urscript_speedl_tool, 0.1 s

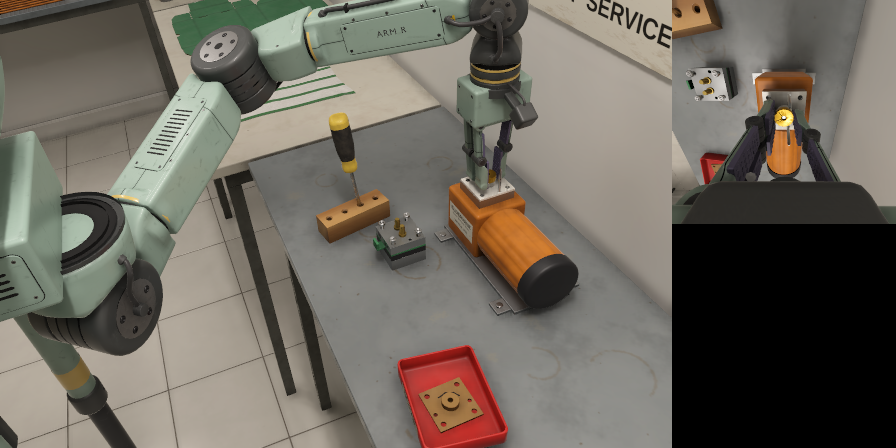R 166 529 722, 0 100 0, 94 0 33, 23. Base. Camera 665, -7 64 76, 99 11 0

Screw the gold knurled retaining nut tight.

speedl(in_tool([0.000, 0.000, 0.000, -0.01, 0.01, 1.66]), a=5)
rq_move(215)
set_base([0.000, 0.000, 0.00])
